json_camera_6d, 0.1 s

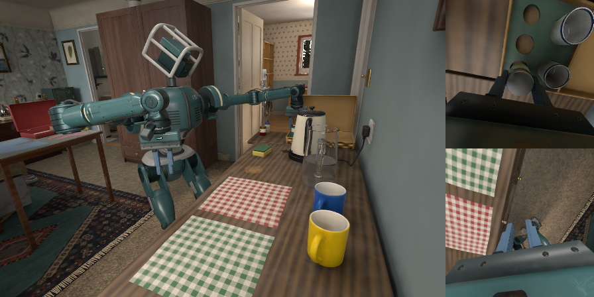R -176 64 703, 4 95 31, -99 7 -8, 25. L 416 -118 1310, 9 90 43, 91 10 -41, 47. Base. Camera 413, -4 -95 -32
{"right": {"position": [-0.176, 0.064, 0.703], "rotation": [0.099, 0.306, -0.947, -0.994, 0.073, -0.080], "gripper": 0.025}, "left": {"position": [0.416, -0.118, 1.310], "rotation": [0.414, -0.424, 0.806, 0.906, 0.101, -0.412], "gripper": 0.047}, "base": [0.000, 0.000, 0.000]}

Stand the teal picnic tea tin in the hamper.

{"right": {"position": [-0.176, 0.064, 0.703], "rotation": [0.099, 0.306, -0.947, -0.994, 0.073, -0.081], "gripper": 0.025}, "left": {"position": [0.416, -0.116, 1.311], "rotation": [0.414, -0.424, 0.805, 0.905, 0.101, -0.412], "gripper": 0.044}, "base": [0.000, 0.000, 0.000]}
